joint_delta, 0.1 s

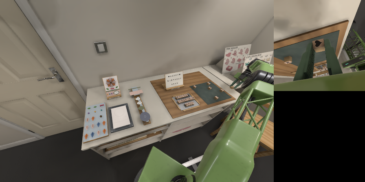R joints 14 70 35 7 106 -155, 1033 -222 63, -46 23 -86, -61 -78 12, 23. Torso joints 565. Base. Camera 8 236 687, 59 36 -73, 52 -85 0

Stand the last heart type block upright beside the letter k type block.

R472506475426527636477 B500500500
